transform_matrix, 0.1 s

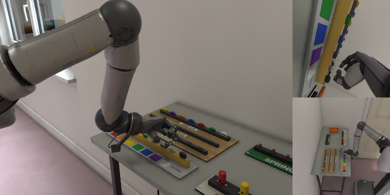R 479 -240 837, 35 -79 -50, 93 35 10, 2, tips 15 29 90, 15 50 92, 5 37 62, -8 34 55. Base. Camera 8 -771 1265, 54 75 -38, 80 -60 -5
matrix: -0.092 0.933 0.349 0.479 0.504 0.346 -0.791 -0.240 -0.859 0.104 -0.502 0.837; gripper: 0.002; thumb: 0.015 0.029 0.090; index: 0.015 0.050 0.092; middle: 0.005 0.037 0.062; ring: -0.008 0.034 0.055
base: 0.000 0.000 0.000

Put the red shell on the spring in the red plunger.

matrix: -0.090 0.950 0.298 0.507 0.661 0.281 -0.696 -0.232 -0.745 0.134 -0.653 0.837; gripper: 0.005; thumb: 0.015 0.027 0.090; index: 0.015 0.052 0.092
